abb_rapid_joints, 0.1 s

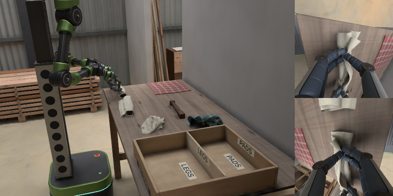R joints -54 -31 122 -61 -58 -108, 352 -74 58, 45 0 -89, -89 0 -45, 0, tips 0 -8 146, 12 4 147, -12 3 147. L joints -53 -32 123 -61 -57 -107, 351 80 58, 45 0 -89, 89 0 45, 0, tips 0 7 146, 12 -5 147, -12 -5 147. Torso joints 704. Base. Camera 104 -1969 685, 23 91 -35, 97 -26 -4
T_ROB_R: MoveAbsJ [-53.7,-30.9,122.3,-61.3,-57.8,-107.5], vmax, fine, tool0;
T_ROB_R: g_MoveTo 0.0;
T_ROB_R: Set_thumb [0.0,-7.7,145.8];
T_ROB_R: Set_index [11.5,4.1,147.0];
T_ROB_R: Set_middle [-11.5,3.2,147.4];
T_ROB_L: MoveAbsJ [-52.9,-31.9,122.7,-61.4,-56.8,-107.2], vmax, fine, tool0;
T_ROB_L: g_MoveTo 0.0;
T_ROB_L: Set_thumb [0.0,6.7,145.8];
T_ROB_L: Set_index [11.5,-4.7,147.3];
T_ROB_L: Set_middle [-11.5,-5.2,147.3];
Set_torso [704.4];
Set_base [0.0,0.0,0.0];

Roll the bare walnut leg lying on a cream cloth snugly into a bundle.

T_ROB_R: MoveAbsJ [-55.7,-31.7,120.9,-65.2,-57.7,-103.0], vmax, fine, tool0;
T_ROB_R: Set_thumb [0.0,0.8,142.3];
T_ROB_R: Set_index [11.5,-2.4,144.4];
T_ROB_R: Set_middle [-11.5,-4.0,144.6];
T_ROB_L: MoveAbsJ [-54.9,-32.4,121.3,-64.9,-57.4,-103.1], vmax, fine, tool0;
T_ROB_L: Set_thumb [0.0,-1.6,142.5];
T_ROB_L: Set_index [11.5,3.0,143.9];
T_ROB_L: Set_middle [-11.5,2.4,144.0];
Set_base [-0.1,0.0,0.0];
